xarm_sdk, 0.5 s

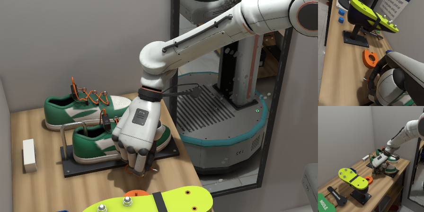R 609 -127 26, 0 0 -100, 46 89 0, 0, tips 25 58 154, 27 76 156, 9 62 92, -14 58 82, -31 59 74. Base. Camera 624 727 918, -5 -78 -62, -100 6 0
arm.set_servo_cartesian([608.8, -127.3, 26.4, 179.9, 0.1, 152.5])
arm.set_gripper_position(0)
arm.move_thumb(24.8, 57.5, 154.0)
arm.move_index(27.2, 75.7, 155.9)
arm.move_middle(9.0, 62.1, 91.6)
arm.move_ring(-13.9, 58.2, 81.8)
arm.move_little(-30.5, 58.7, 73.9)
base.move(0.0, 0.0, 0.0)

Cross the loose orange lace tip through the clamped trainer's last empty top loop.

arm.set_servo_cartesian([590.4, -157.1, 140.7, 173.1, 1.3, 141.6])
arm.move_thumb(26.9, 75.7, 144.2)
arm.move_index(29.9, 59.1, 145.6)
arm.move_middle(9.0, 63.8, 88.7)
arm.move_ring(-14.4, 61.5, 79.0)
arm.move_little(-30.3, 59.0, 72.8)
base.move(-0.1, -0.1, 0.0)
